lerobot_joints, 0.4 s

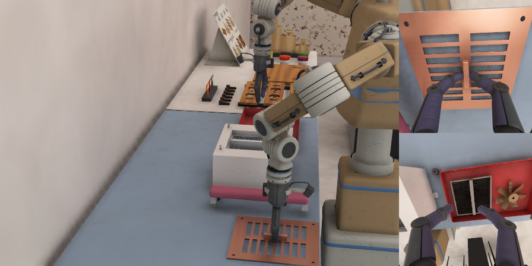R joints 111 41 -117 114 -72 9 -99, 359 -288 955, 0 0 -100, -17 -99 0, 48, tips 0 -33 146, 0 32 146. L joints 86 62 -124 117 -55 -19 50, 266 382 800, 0 0 -100, 0 100 0, 10, tips 0 15 146, 0 -11 147. Torso joints 535. Base. Camera 226 1775 1576, 16 -93 -35, -99 -17 0
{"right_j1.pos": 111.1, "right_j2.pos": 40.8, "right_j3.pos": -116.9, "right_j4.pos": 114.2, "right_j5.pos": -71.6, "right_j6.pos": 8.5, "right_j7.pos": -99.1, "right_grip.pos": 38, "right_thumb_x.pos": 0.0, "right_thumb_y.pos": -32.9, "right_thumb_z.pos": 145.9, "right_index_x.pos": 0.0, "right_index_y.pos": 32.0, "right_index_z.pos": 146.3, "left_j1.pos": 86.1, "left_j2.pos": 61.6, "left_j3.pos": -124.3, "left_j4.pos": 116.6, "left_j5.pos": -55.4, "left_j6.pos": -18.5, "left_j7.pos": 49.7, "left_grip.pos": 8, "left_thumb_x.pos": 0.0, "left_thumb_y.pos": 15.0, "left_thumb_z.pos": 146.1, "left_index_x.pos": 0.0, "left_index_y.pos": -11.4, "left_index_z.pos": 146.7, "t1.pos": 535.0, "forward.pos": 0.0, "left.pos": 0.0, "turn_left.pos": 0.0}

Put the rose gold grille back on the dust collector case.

{"right_j1.pos": 111.1, "right_j2.pos": 40.8, "right_j3.pos": -116.9, "right_j4.pos": 114.2, "right_j5.pos": -71.6, "right_j6.pos": 8.5, "right_j7.pos": -99.1, "right_grip.pos": 39, "right_thumb_x.pos": 0.0, "right_thumb_y.pos": -33.8, "right_thumb_z.pos": 146.0, "right_index_x.pos": 0.0, "right_index_y.pos": 32.8, "right_index_z.pos": 146.3, "left_j1.pos": 86.3, "left_j2.pos": 61.8, "left_j3.pos": -124.2, "left_j4.pos": 116.8, "left_j5.pos": -55.7, "left_j6.pos": -18.5, "left_j7.pos": 49.8, "left_grip.pos": 0, "left_thumb_x.pos": 0.0, "left_thumb_y.pos": -12.0, "left_thumb_z.pos": 132.1, "left_index_x.pos": 0.0, "left_index_y.pos": 24.7, "left_index_z.pos": 122.9, "t1.pos": 535.0, "forward.pos": 0.2, "left.pos": 0.0, "turn_left.pos": 0.0}
